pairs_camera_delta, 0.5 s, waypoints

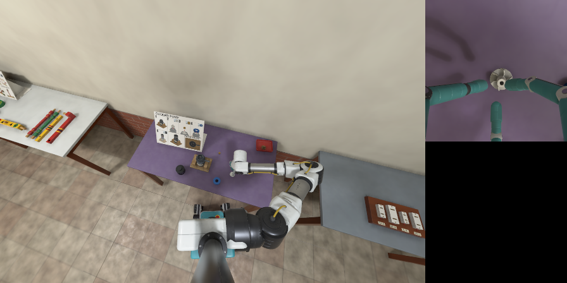R 169 234 1181, 0 47 88, -100 9 -4, 27, tips 0 -20 200, 17 10 200, -17 10 199. Base. Camera 1215, 0 -48 -88

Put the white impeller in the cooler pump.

position x=-8 y=+22 z=+31 rotation rx=-0.2 ry=-2.5 rz=-4.3 grip=-1 thumb thumb_x=+0 thumb_y=+0 thumb_z=+0 index index_x=-1 index_y=+0 index_z=+0 middle middle_x=+0 middle_y=+0 middle_z=+0 | base forward=+0 left=+0 turn_left=+0.0
